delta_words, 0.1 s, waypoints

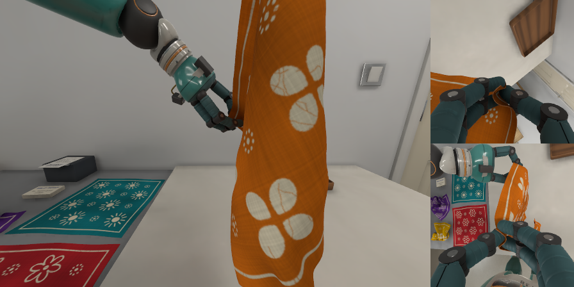R 48 -159 149, -29 89 35, 95 31 0, 0, tips 0 -4 144, 12 2 145, -12 5 145. L 42 33 330, 70 70 14, 40 -54 74, 0, tips 0 5 143, 12 -5 145, -12 -6 145. Base. Head 0 14. Camera 1073, 0 24 97, 100 0 0

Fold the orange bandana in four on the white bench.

R right 5 down 15 near 20 tipnear 1 tipright 2t500509496i500494496m500491496 L right 5 up 25 away 20 tipaway 10 cw 10 tipleft 11t500492496i500505498m500507497 B499499500 E500502
